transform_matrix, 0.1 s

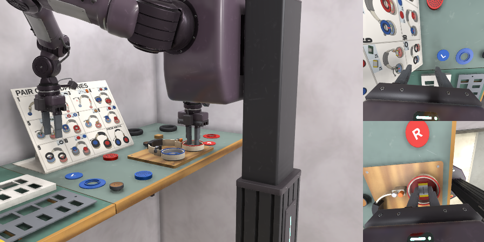R 290 -270 36, 1 0 -100, -100 -1 -1, 23. L 545 158 132, 0 0 -100, -99 14 0, 61. Base. Camera -394 803 375, 55 -81 -20, -83 -56 -1
right matrix: 0.007 -1.000 0.006 0.290 -1.000 -0.007 -0.004 -0.270 0.004 -0.006 -1.000 0.036; gripper: 0.023
left matrix: -0.138 -0.990 0.001 0.545 -0.990 0.138 -0.003 0.158 0.003 -0.002 -1.000 0.132; gripper: 0.061
base: 0.000 0.000 0.000

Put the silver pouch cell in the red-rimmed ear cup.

right matrix: 0.006 -1.000 0.001 0.290 -1.000 -0.006 0.000 -0.270 0.000 -0.001 -1.000 0.033; gripper: 0.000
left matrix: -0.138 -0.990 0.001 0.546 -0.990 0.138 -0.002 0.158 0.002 -0.001 -1.000 0.131
